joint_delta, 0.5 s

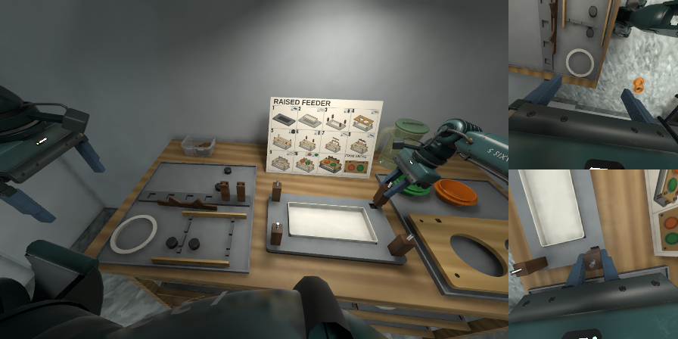R joints 83 35 -90 50 -72 82 -88, 592 -266 111, -6 33 -94, 98 18 -1, 27. L joints 116 104 -87 132 105 -115 132, 243 410 281, 1 0 -100, -98 -18 -1, 110. Torso joints 404. Base. Head 16 42. Camera 110 23 539, 72 20 -67, 27 -96 0

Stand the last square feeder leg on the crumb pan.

R490495499502498487503473 B500500500 E500500
